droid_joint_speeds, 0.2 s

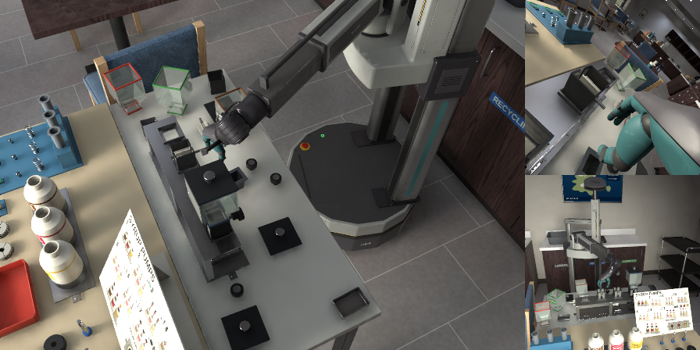R joints -41 84 205 -34 -97 107, 615 354 179, -3 1 -100, 40 -92 -2, 44, tips 14 18 122, 23 78 123, 6 78 123, -8 31 77, -18 32 68. Torso joints 689. Base. Camera 617 1307 1322, -9 -59 -80, -99 16 -1

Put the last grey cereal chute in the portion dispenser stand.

[-0.18, -0.27, -0.074, -0.01, 0.18, 0.30, 0.30, 0.000, -0.039, 0.000, 0.000, 0.036, 0.000, 0.000, 0.031, 0.000, 0.000, 0.000, 0.000, 0.000, 0.000, 0.007, 0.000, 0.000, 0.000, 0.00]
